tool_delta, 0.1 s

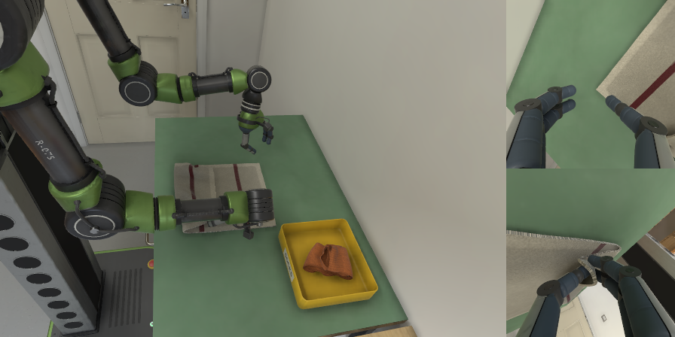R -28 778 567, -69 70 18, -60 -40 -69, 0, tips 0 -5 145, 12 4 147, -12 5 147. L 108 710 838, 38 92 6, -69 32 -64, 43, tips 0 31 146, 12 -29 146, -12 -29 146. Base. Camera 1664, 8 70 71, 99 -12 0

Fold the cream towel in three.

R504490490500500500501t500531479i500475485m500473485 L500500500500500500499t500500500i500499500m500500500 B500500500
